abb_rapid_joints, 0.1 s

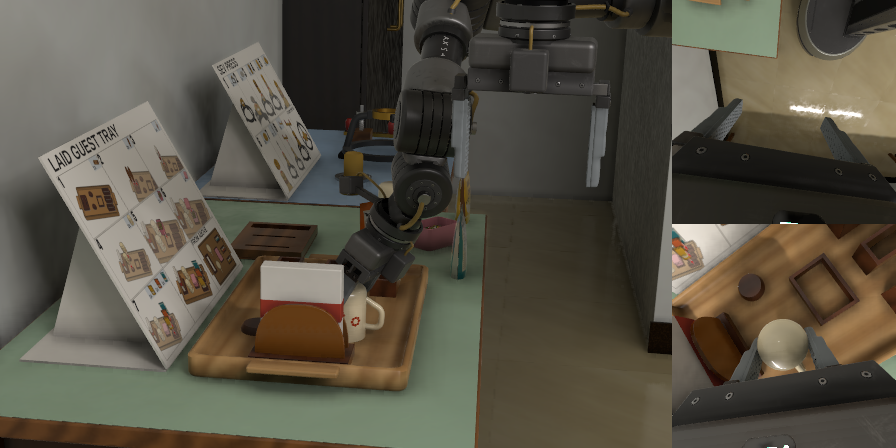R joints 93 -13 -126 85 -70 -20 34, 559 -26 57, 46 -21 -86, -41 -91 0, 56. L joints 143 50 -122 140 -72 29 -104, 360 321 323, 0 0 -100, -99 15 0, 110. Torso joints 741. Base. Camera 439 1334 546, 9 -96 -27, -99 -10 2
T_ROB_R: MoveAbsJ [92.5,-12.6,-126.2,84.5,-70.3,-20.0,34.4], vmax, fine, tool0;
T_ROB_R: g_MoveTo 56.4;
T_ROB_L: MoveAbsJ [142.6,49.6,-122.0,139.7,-72.5,28.8,-103.6], vmax, fine, tool0;
T_ROB_L: g_MoveTo 110.0;
Set_torso [741.0];
Set_base [0.0,0.0,0.0];

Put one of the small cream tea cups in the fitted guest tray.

T_ROB_R: MoveAbsJ [92.4,-12.7,-126.3,84.5,-70.3,-20.0,34.6], vmax, fine, tool0;
T_ROB_R: g_MoveTo 70.4;
